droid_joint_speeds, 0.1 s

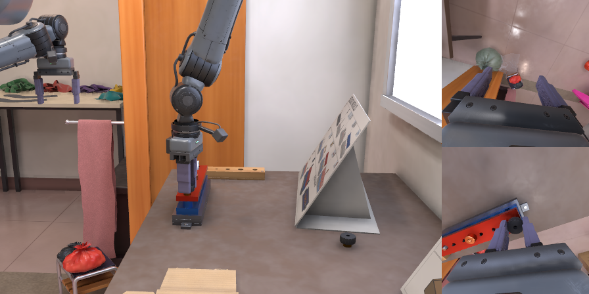R joints 18 98 -93 123 -17 -25 26, 103 -459 96, 0 0 -100, -95 33 0, 32. L joints 26 -13 -43 86 21 -115 24, 457 -76 249, 0 0 -100, 0 100 0, 94. Torso joints 559. Base. Camera -973 -479 466, 97 -5 -25, -5 -100 0

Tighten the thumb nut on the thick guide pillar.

[0.03, -0.01, 0.01, -0.01, -0.07, 0.01, 1.98, 0.99, 0.01, 0.00, 0.00, -0.01, 0.00, 0.00, 0.00, 0.00, 0.000, 0.000, 0.000, 0.00]
